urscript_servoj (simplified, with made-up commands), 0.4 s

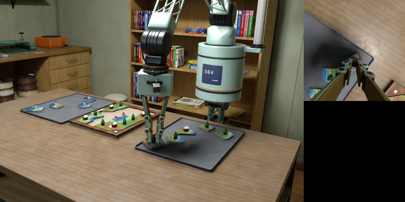R joints -7 64 76 0 40 -19, 963 119 847, 0 0 -100, 44 -90 0, 14. Torso joints 239. Camera 1838 663 1298, -81 -51 -29, -54 84 2
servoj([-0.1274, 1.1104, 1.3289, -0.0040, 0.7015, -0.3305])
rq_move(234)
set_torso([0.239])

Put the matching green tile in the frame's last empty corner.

servoj([-0.0767, 0.9846, 1.5551, 0.0019, 0.6012, -0.1917])
rq_move(255)
